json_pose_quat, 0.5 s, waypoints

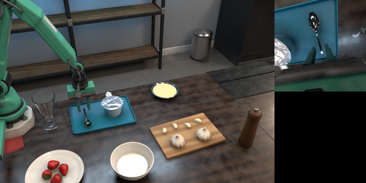R 299 -28 35, 0 0 -100, -100 -1 0, 30. Camera 248 -956 803, 24 76 -60, 95 -31 -1
{"arm": {"position": [0.299, -0.028, 0.035], "rotation": [0.000, 0.712, -0.702, 0.000], "gripper": 0.030}}

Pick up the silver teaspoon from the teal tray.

{"arm": {"position": [0.299, -0.028, 0.017], "rotation": [0.000, 0.708, -0.706, 0.000]}}
